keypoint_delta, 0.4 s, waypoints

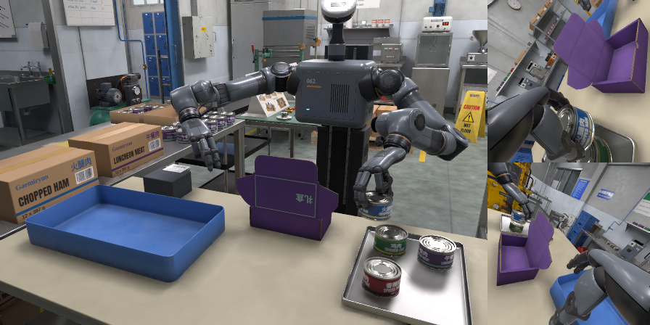R -104 353 1031, 20 97 -16, 27 -21 -94, 90, tips 17 -6 124, 28 100 125, 6 100 125, -13 40 67. L 316 400 853, 1 95 -33, 87 15 46, 69, tips 17 -5 124, 27 -89 125, 6 -91 125, -13 -42 57. Base. Camera 1371, -1 32 95, 100 2 0

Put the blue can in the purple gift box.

R500500501502499494499500503t500499500i500500500m500500500r500500500 L445500570481498485499502515t501477498i499510500m500513499r500501500 B500500500
